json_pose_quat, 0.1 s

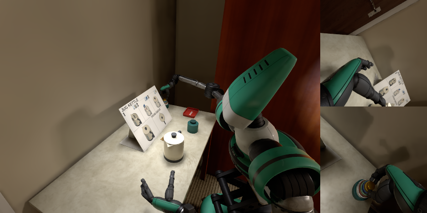R 468 -766 90, 0 0 -100, 95 -30 0, 23, tips 15 27 124, 24 65 126, 6 64 125, -10 42 56, -22 42 51. L 504 140 173, 16 -98 13, -96 -12 27, 96, tips 15 12 123, 21 -106 124, 4 -106 125, -13 -107 122, -28 -104 102. Base. Camera 480 569 705, 2 -89 -46, -100 -1 -2
{"right": {"position": [0.468, -0.766, 0.090], "rotation": [0.000, -0.808, -0.590, -0.001], "gripper": 0.023, "thumb": [0.015, 0.027, 0.124], "index": [0.024, 0.065, 0.126], "middle": [0.006, 0.064, 0.125], "ring": [-0.010, 0.042, 0.056], "little": [-0.022, 0.042, 0.051]}, "left": {"position": [0.504, 0.140, 0.173], "rotation": [0.562, 0.555, -0.356, 0.501], "gripper": 0.096, "thumb": [0.015, 0.012, 0.123], "index": [0.021, -0.106, 0.124], "middle": [0.004, -0.106, 0.125], "ring": [-0.013, -0.107, 0.122], "little": [-0.028, -0.104, 0.102]}, "base": [0.000, 0.000, 0.000]}

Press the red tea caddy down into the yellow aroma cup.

{"right": {"position": [0.467, -0.763, 0.115], "rotation": [0.001, -0.803, -0.597, -0.001], "gripper": 0.031, "thumb": [0.014, 0.022, 0.124], "index": [0.024, 0.071, 0.126], "middle": [0.006, 0.070, 0.125], "ring": [-0.010, 0.041, 0.057], "little": [-0.021, 0.041, 0.051]}}
